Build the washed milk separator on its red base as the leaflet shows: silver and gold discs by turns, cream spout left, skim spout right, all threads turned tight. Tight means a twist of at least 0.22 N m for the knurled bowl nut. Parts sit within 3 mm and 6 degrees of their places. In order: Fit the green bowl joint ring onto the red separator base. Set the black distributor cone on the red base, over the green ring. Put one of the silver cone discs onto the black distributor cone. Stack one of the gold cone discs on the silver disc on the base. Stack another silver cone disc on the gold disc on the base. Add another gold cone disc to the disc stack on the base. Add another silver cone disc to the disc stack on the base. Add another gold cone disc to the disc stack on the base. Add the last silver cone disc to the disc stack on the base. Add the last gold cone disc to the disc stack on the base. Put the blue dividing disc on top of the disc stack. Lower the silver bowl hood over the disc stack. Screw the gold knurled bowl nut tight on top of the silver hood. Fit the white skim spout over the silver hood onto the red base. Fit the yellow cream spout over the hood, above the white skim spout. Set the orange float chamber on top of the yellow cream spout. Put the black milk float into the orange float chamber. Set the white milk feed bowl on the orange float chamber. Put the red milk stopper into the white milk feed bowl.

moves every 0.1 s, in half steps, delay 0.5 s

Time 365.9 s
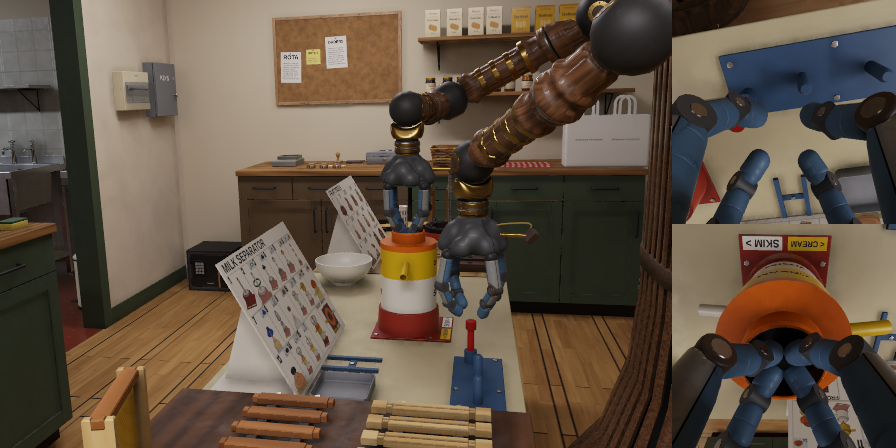C511 R539583625500600500417500444009t500485678i515500678m500514678r486500678e580509721 L563607552501600500540500408046t500533679i533500679m500467679r467500678e599487469

Ri501500500m500501500r499500500
Rt500498500i502500500m500502500r498500500
Rt500498500i502500500m500503500r497500500
Rt500498500i502500500
Rt500498500m500503500
Rt500498500i502500500m500503500r497500500
Rt500499500
R501498503m500503501
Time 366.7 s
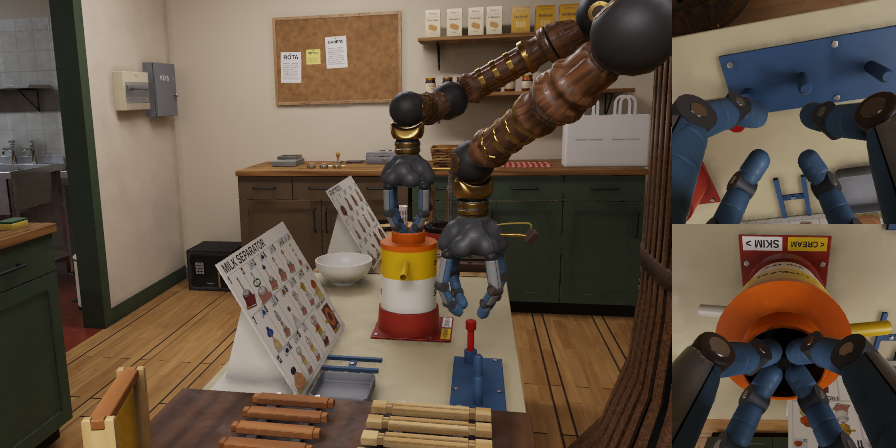C511 R539583625500600500417500444013t500483678i517500678m500516678r484500678e580509721 L563607553501600500540500408046t500533679i533500679m500467679r467500678e599487469

R501488503t500501500i503500500m500503501r497500501
R502470501r497500502
R502458501t500500501i501500501m500501501
R504456501
R504468501t500499500
hold
R502496501
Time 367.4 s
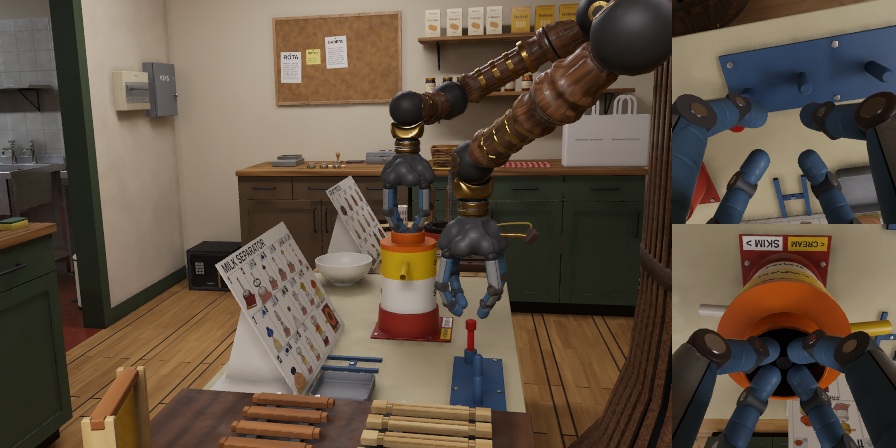C511 R539581625500600500417500444018t500481678i519500678m500519678r481500678e580508721 L563607553501600500540500408046t500533679i533500679m500467679r467500678e599487469

hold
hold
R502476505t500494500i506500500m500506500r495500500
R500456513t500488500i511500500m500511500r489500500e492476510
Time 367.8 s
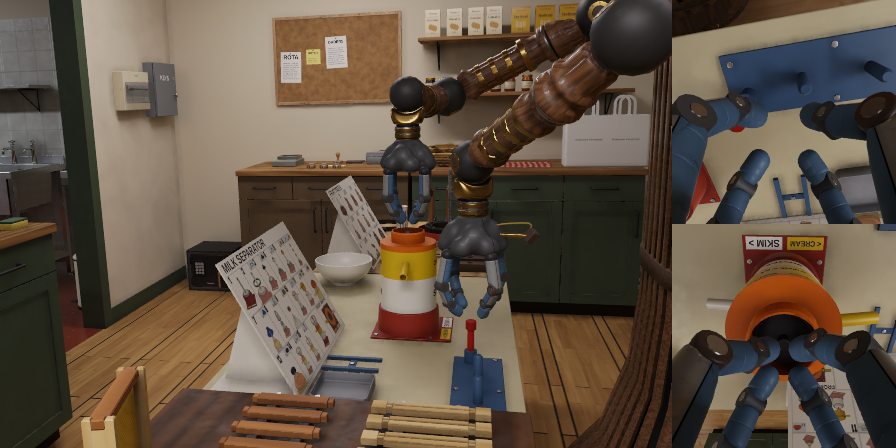C511 R539574625500600500417500444019t500481679i520500679m500520679r480500679e579506721 L563607553501600500540500408046t500533679i533500679m500467679r467500678e599487469

R490460533t500484500i516500500m500516500r484500500e498476523
R482480555t500483500i518500500m500518500r482500500e509484535
R473510575t500483500i519500500m500519500r482500500e520496545
R468534588t500483500i519500500m500519500r482500500e528506551
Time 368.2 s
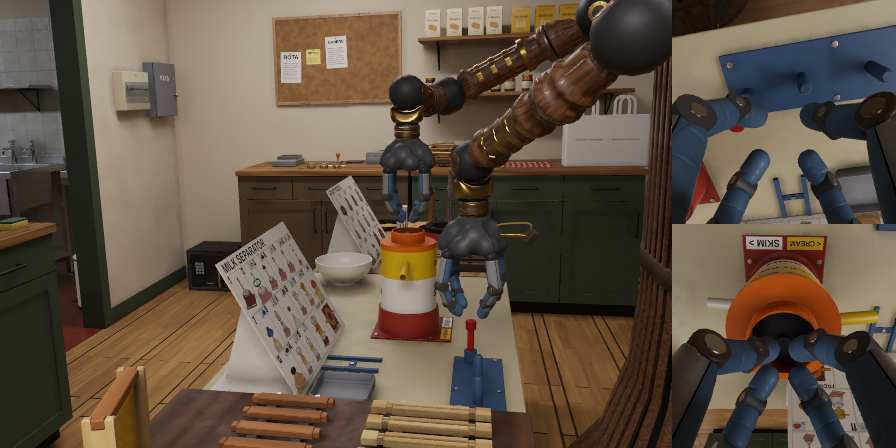C511 R539572625500600500417500444022t500479679i520500679m500521679r479500679e578505722 L563607553501600500540500408046t500533679i533500679m500467679r467500678e599487469

R468544595t500483500i519500500m500518500r481500500e533512550
R466544594t500483500i518500500m500518500r481500500e532510546
R465546596t500483500i518500500m500518500r481500500e532508541
R466544594t500483500i518500500m500519500r482500500e529508536
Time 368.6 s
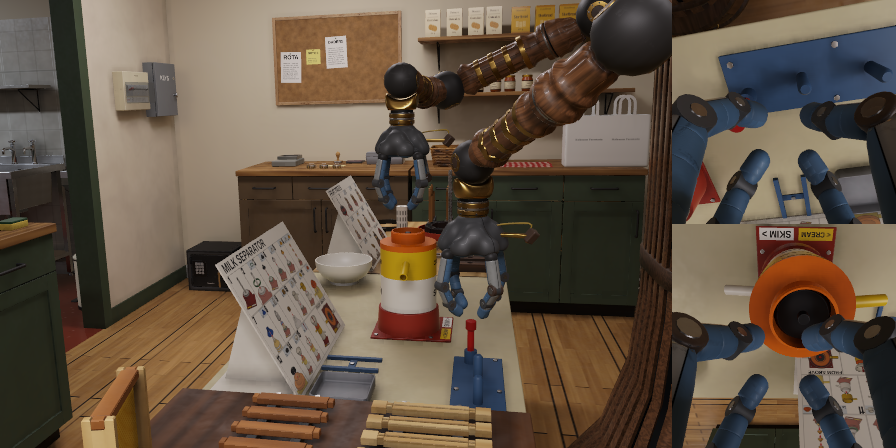C511 R535567633499600500417499444057t500461679i537500679m500537678r462500679e579502727 L563607552501600500540500408046t500533679i533500679m500467679r467500679e599487469

R466544594t500483500i519500500m500519500r482500500e527506531
R465544596t500483500i519500500m500518500r482500500e524506528
R465544596t500483500i518500500m500518500r482500500e523506523
R468544595t500483500i518500500m500518500r482500500e519508518
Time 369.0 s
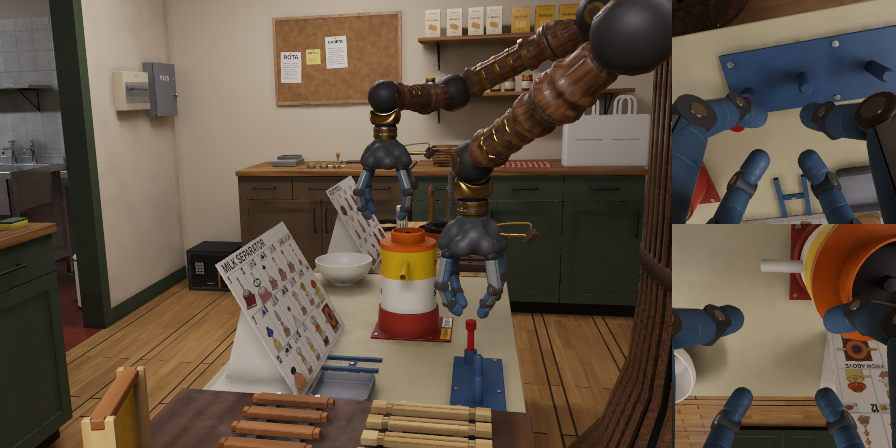C511 R526578656500600500417500444107t500436679i563500679m500563679r437500679e588504741 L563607553501600500540500408046t500533679i533500679m500467679r467500678e599487468

R468544595t500485501i518500500m500518500r482500500e516506514
R466546594t500488500i513500500m500513500r487500499e511506510
R466544594t500492500e507504505
R466544594e503506499
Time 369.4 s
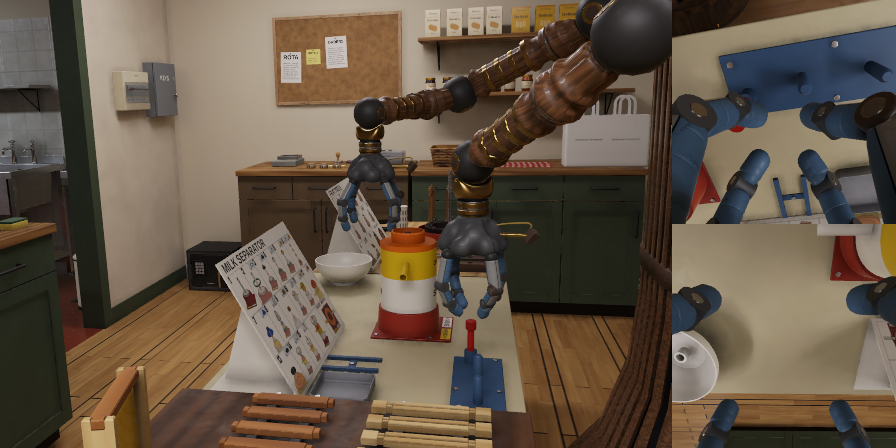C511 R518589677500600500417500444153t500414679i586500679m500586679r414500679e594506748 L563607553501600500540500408046t500533679i533500679m500467679r467500678e599487468

R466544594t500499500r499500500e498506493
R466544594e493506489
R466542594
R468540588
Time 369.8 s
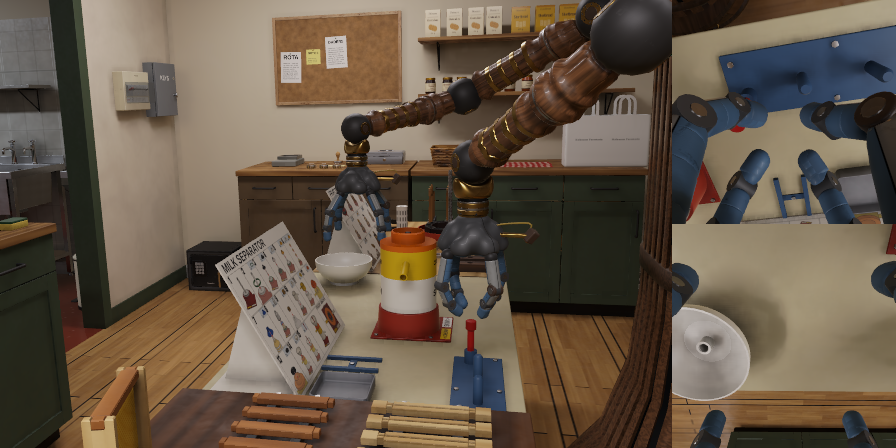C511 R510599697501600499417500444189t500396679i605500679m500604679r396500679e597507750 L563607553501600500540500408046t500533679i533500679m500467679r467500678e599487468

R475530568
R485520546
R494508521
hold
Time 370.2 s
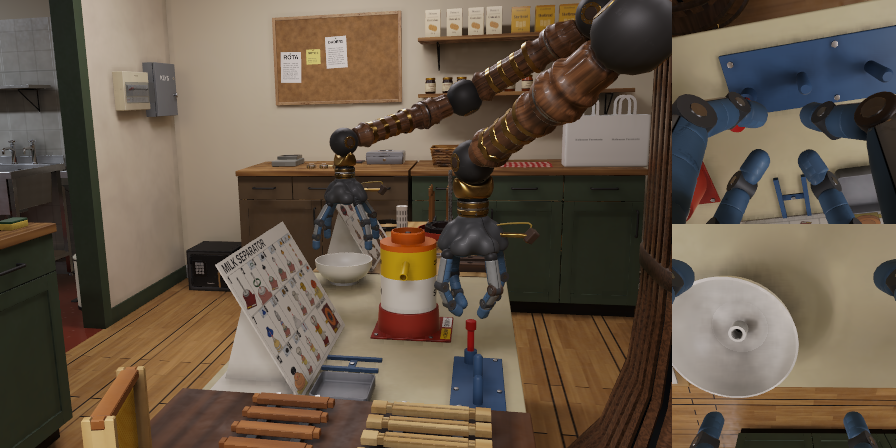C511 R501609718501600499417500444190t500395679i605500679m500605679r395500679e597508749 L563607553501600500540500408046t500533679i533500679m500467679r467500678e599487468

hold
R502498501500500500500
hold
hold
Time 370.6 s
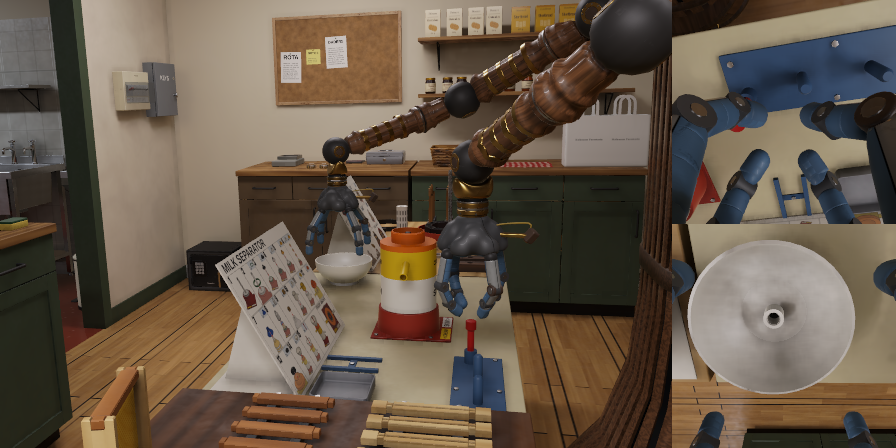C511 R497615729500600499417500444190t500395679i605500679m500605679r395500679e595509746 L563607553501600500540500408046t500533679i533500679m500467679r467500678e599487468

R511516504
R518534509
R517550511e500518483
R514554509e494518475
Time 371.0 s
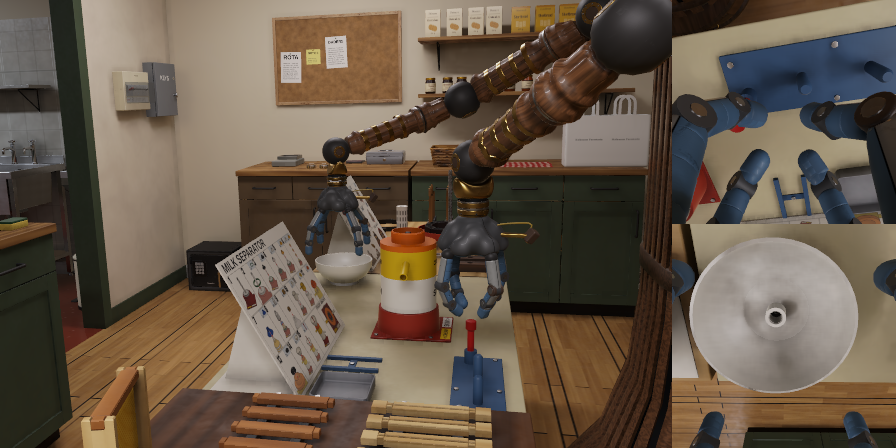C511 R497614729500600500417500444190t500395679i605500679m500605679r395500679e595509746 L563607553501600500540500408046t500533679i533500679m500467679r467500678e599487468

R509546503502500501500
R506530502
R502512501
hold
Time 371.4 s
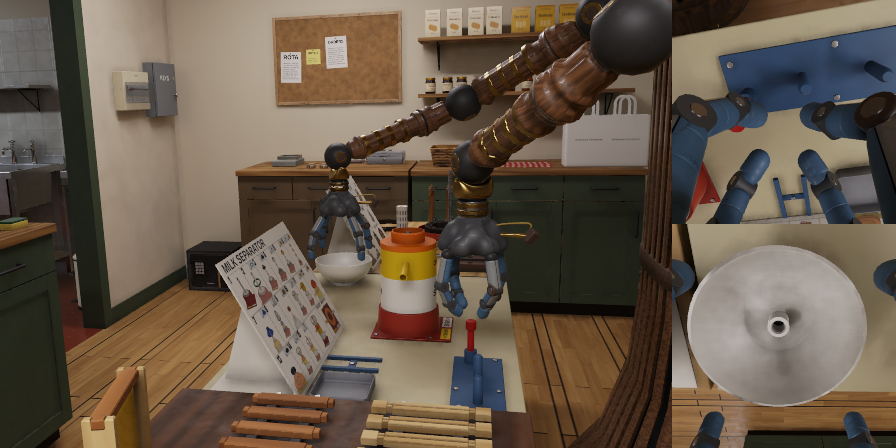C511 R499620730500600499417500444190t500395679i605500679m500605679r395500679e596511745 L563607553501600500540500408046t500533679i533500679m500467679r467500678e599487468

hold
hold
R504498501
Rt500503500i498500500m500498500r503500500
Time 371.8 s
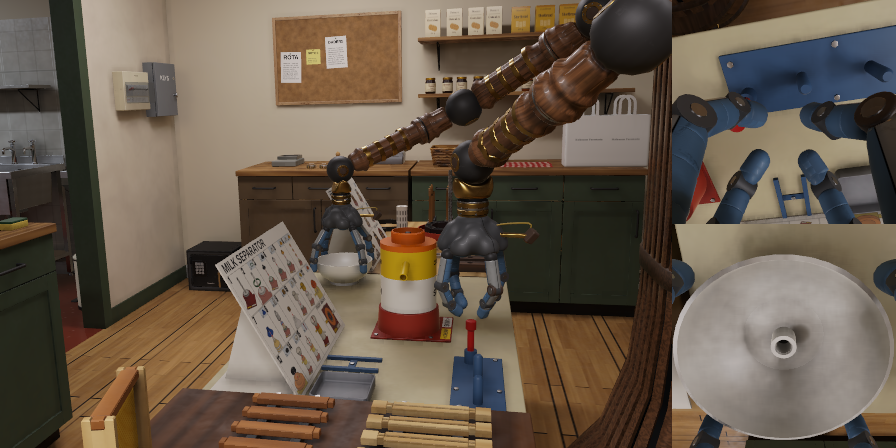C511 R500629730500600500417500444190t500395679i605500679m500605679r395500679e595515741 L563607553501600500540500408046t500533679i533500679m500467679r467500678e599487468

Rt500509500i492500500m500492500r508500500
Rt500511500i489500500m500489500r512500500
Rt500509500i489500500m500489500r511500500
Rt500506500i490500500m500490500r504500500
Rt500492500i501500500m500501500r499500500
Rt500498501i494500501m500494501r508500501
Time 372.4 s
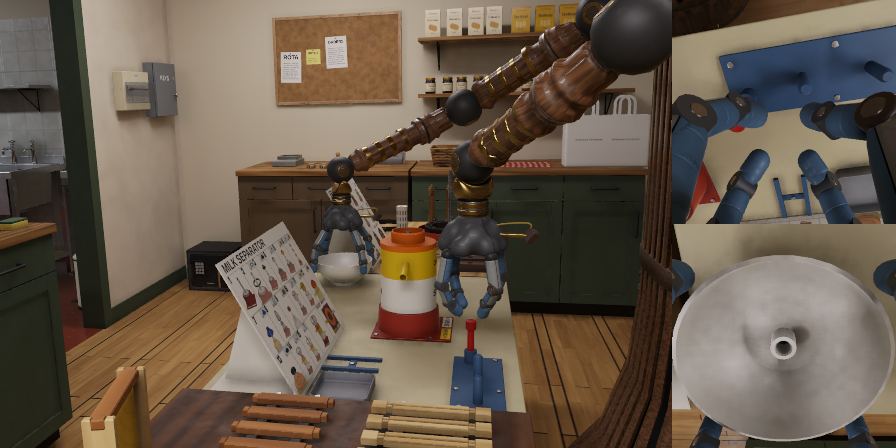C511 R500629730500600500417500444189t500396679i604500679m500604679r396500679e595515741 L563607553501600500540500408046t500533679i533500679m500467679r467500679e599487468

Rt500505502i486500502m501486502r516500502
Rt500513502i479500502m500479502r522500502
hold
Rr521501501
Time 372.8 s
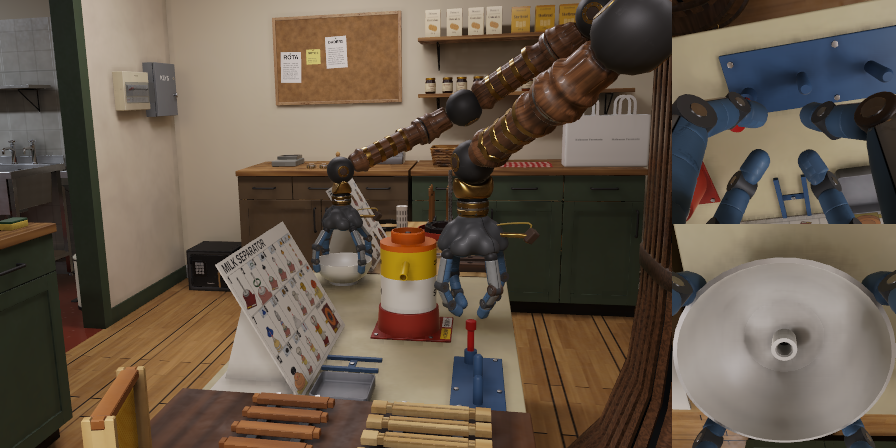C511 R500629730500600500417500444172t500402680i594500679m500594679r406500679e595515741 L563607553501600500540500408046t500533679i533500679m500467679r467500678e599487468

Rt500509501
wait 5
R502496501
R502494501
R504490501
R504484501
R504468501
R503450499i480502501
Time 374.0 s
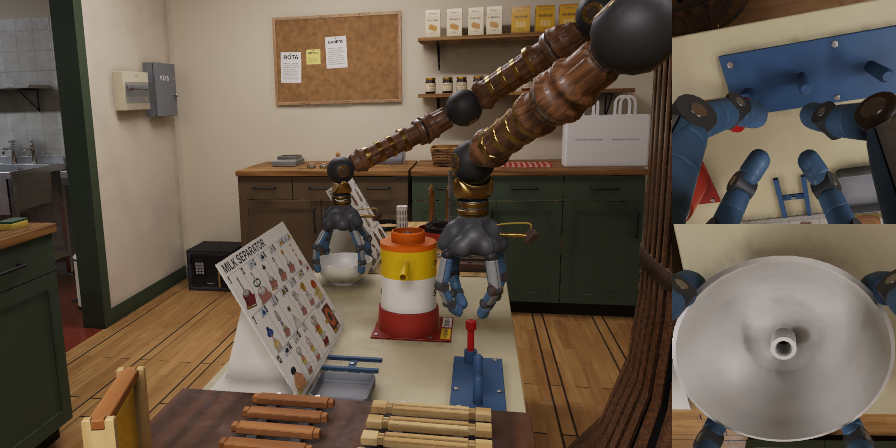C511 R500629730500600500417500444166t500405680i593499679m500591680r409499679e595515741 L563607553501600500540500408046t500533679i533500679m500467679r467500678e599487468

R503424497e505468532
R507404488e507460539
R515400469e508462537
R523408449498500499500e505470527
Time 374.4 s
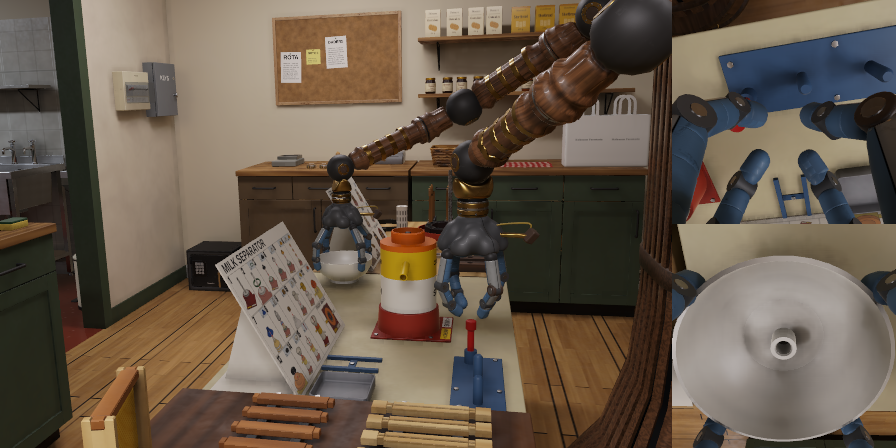C511 R500625730500600500417500444166t500405680i593499679m500591680r409499679e596514743 L563607553501600500540500408046t500533679i533500679m500467679r467500678e599487468

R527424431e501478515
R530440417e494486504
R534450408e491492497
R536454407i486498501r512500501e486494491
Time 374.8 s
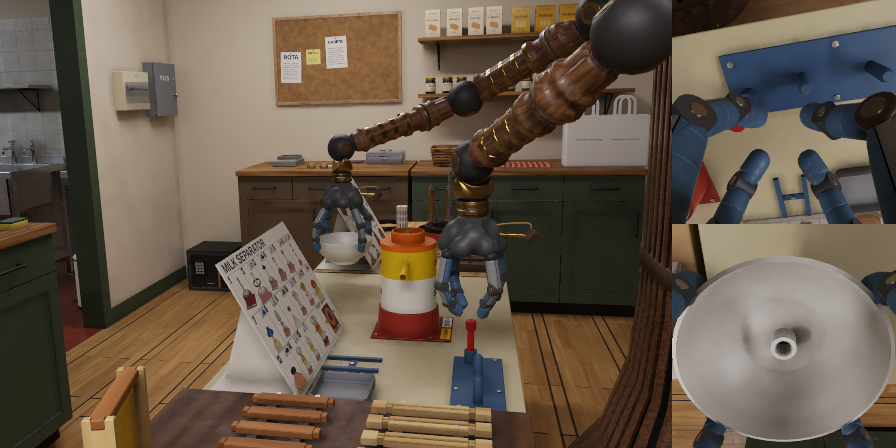C511 R502607727499600501417500444166t500406680i592500679m500591680r409499679e599506753 L563607553501600500540500408046t500533679i533500679m500467679r467500678e599487468

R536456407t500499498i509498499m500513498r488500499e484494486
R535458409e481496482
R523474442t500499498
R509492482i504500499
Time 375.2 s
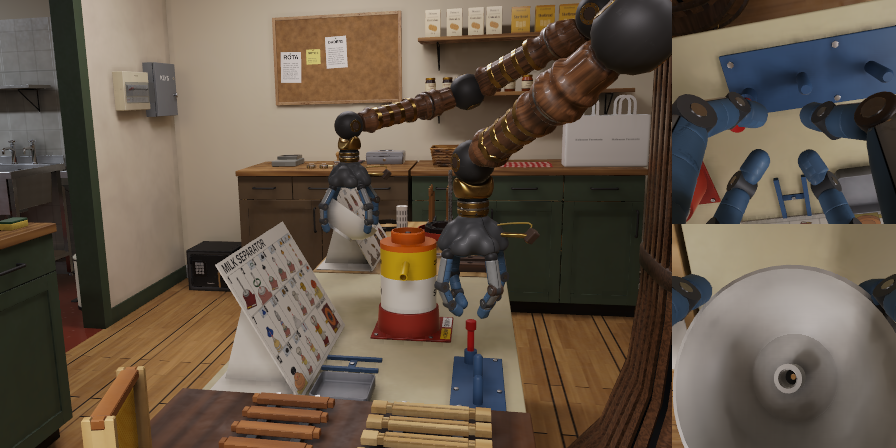C511 R508593710499600501417499445142t500413681i579502680m500575681r424500680e600503756 L563607553501600500540500408046t500533679i533500679m500467679r467500678e599487468

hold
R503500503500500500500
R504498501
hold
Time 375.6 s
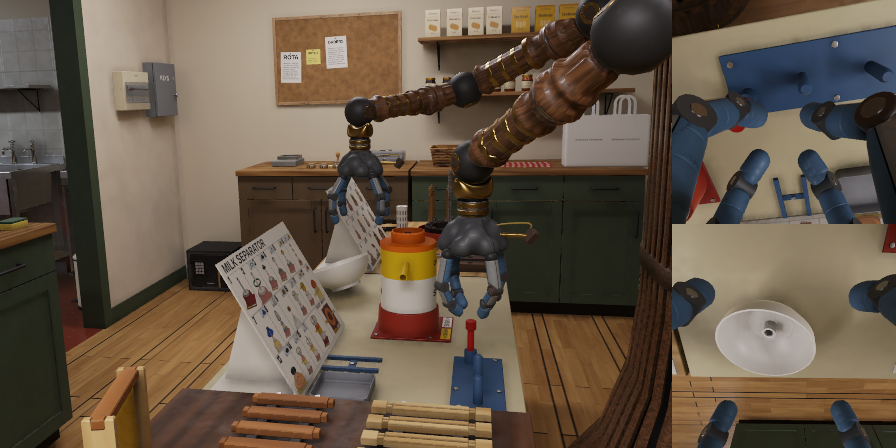C511 R514585692499600501417500445154t500413679i586500679m500586679r414500679e598502755 L563607552501600500540500408046t500533679i533500679m500467679r467500678e599487468

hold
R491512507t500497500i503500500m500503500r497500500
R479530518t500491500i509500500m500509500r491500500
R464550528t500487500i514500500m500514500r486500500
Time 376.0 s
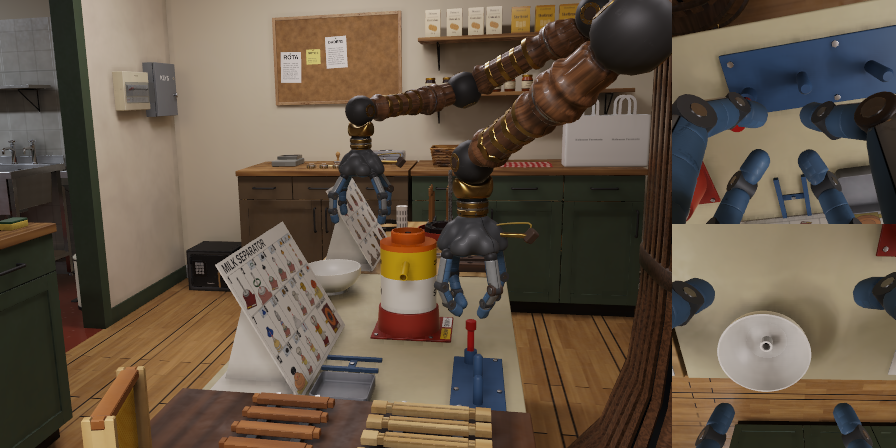C511 R514585692499600501417500445154t500413679i587500679m500587679r413500679e598502754 L563607553501600500540500408046t500533679i533500679m500467679r467500678e599487468

R454564532t500486500i514500500m500514500r486500500
R448570537t500490500
R448570538499500502500e470514453
R450570537t500499500e468512448
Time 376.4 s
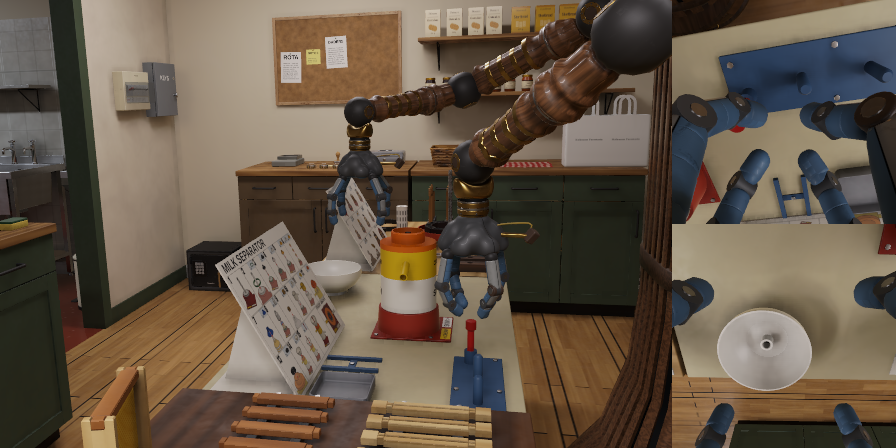C511 R512588694500600501417500444162t500409679i591500679m500591679r409500679e597503753 L563607552501600500540500408046t500533679i533500679m500467679r467500678e599487468

R454564534t500501500
R464548528
R476532519501500503500
R490516509
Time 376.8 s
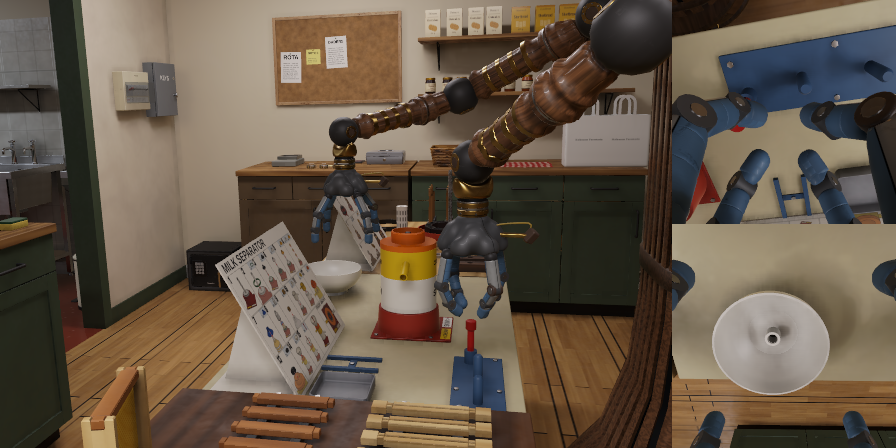C511 R500603701501600500417501444191t500394679i605500679m500605679r395500679e592507744 L563607553501600500540500408046t500533679i533500679m500467679r467500678e599487468

hold
hold
hold
R501498503
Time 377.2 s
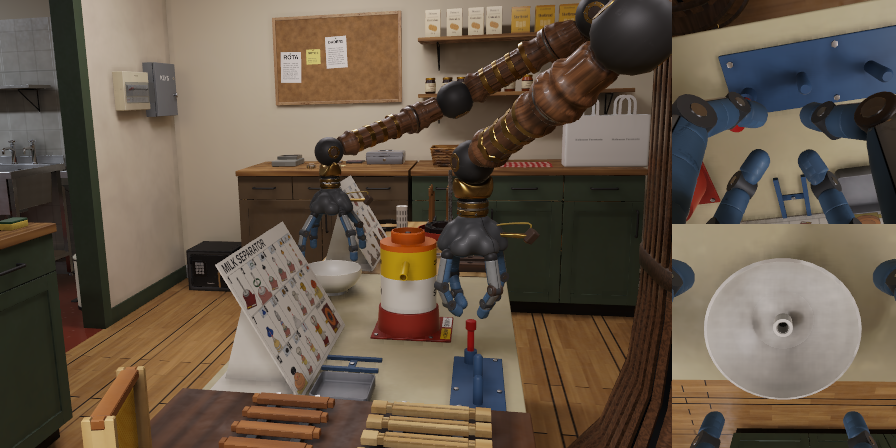C511 R491614707501600500417501444190t500395679i605500679m500605679r395500679e587509734 L563607553501600500540500408046t500533679i533500679m500467679r467500678e599487468

R502508501
R503524499
R503542497
R503550499
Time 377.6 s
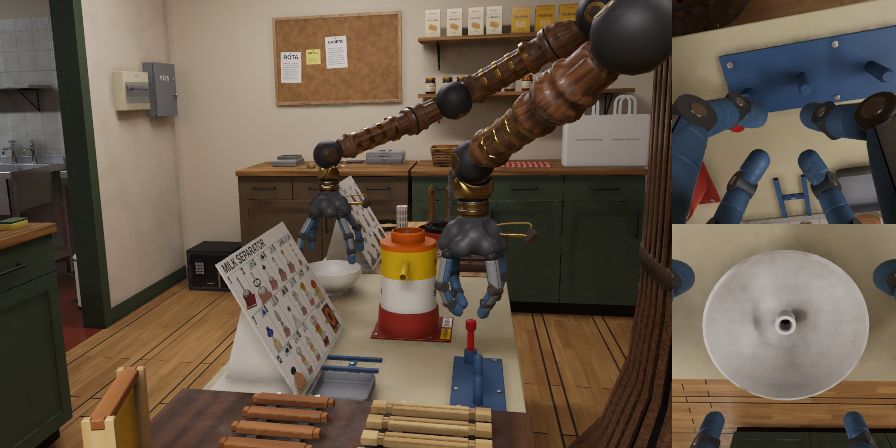C511 R491615707500600500417500444190t500395679i605500679m500605679r395500679e587509734 L563607553501600500540500408046t500533679i533500679m500467679r467500678e599487468

R504548499
R504534501
R504518501
R506506502
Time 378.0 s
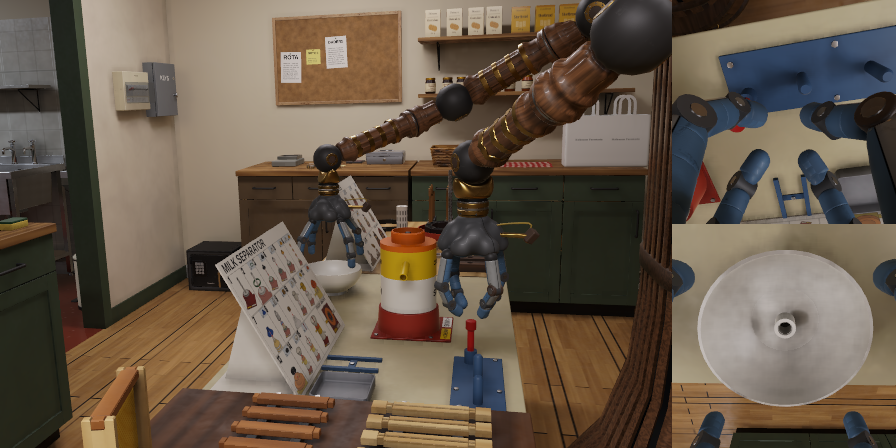C511 R491620707500600500417500444190t500395679i605500679m500605679r395500679e586512730 L563607553501600500540500408046t500533679i533500679m500467679r467500678e599487468

hold
hold
hold
hold
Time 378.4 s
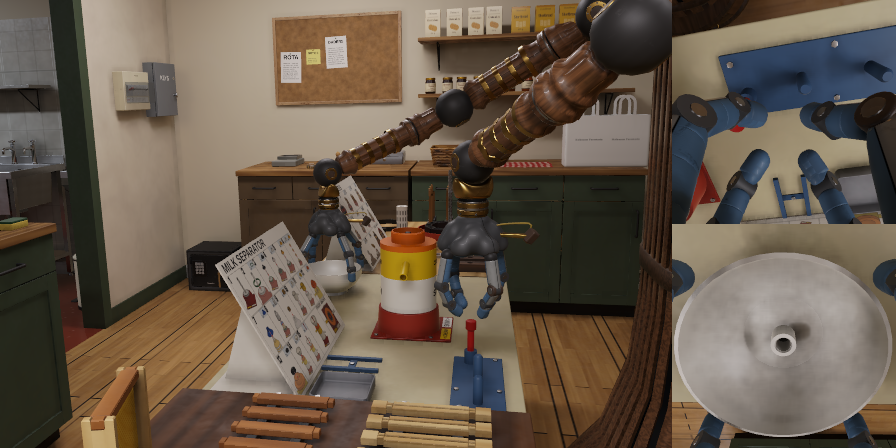C511 R491628706500600500417500444190t500395679i605500679m500605679r395500679e585514725 L563607552501600500540500408046t500533679i533500679m500467679r467500678e599487468

hold
hold
R504496501
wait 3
Rt500505500i495500500m500495500r505500500
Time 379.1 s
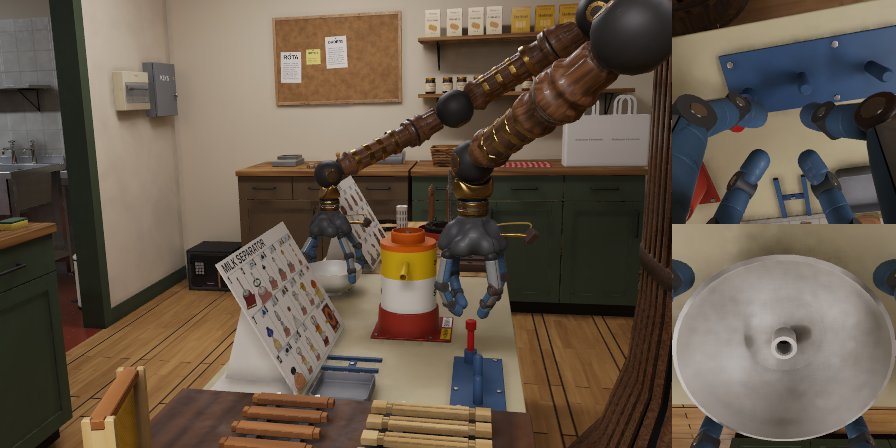C511 R491629706500600500417500444190t500395679i605500679m500605679r395500679e585515725 L563607553501600500540500408046t500533679i533500679m500467679r467500678e599487468

Rt500511500i489500500m500489500r511500500
Rt500511500i489500500m500489500r511500500
Rt500508500i489500500m500489500r511500500
Rt500499500i501500500m500496500r504500500
Rt500495500i497500500
Rt500502502i489500502m500491502r509500502
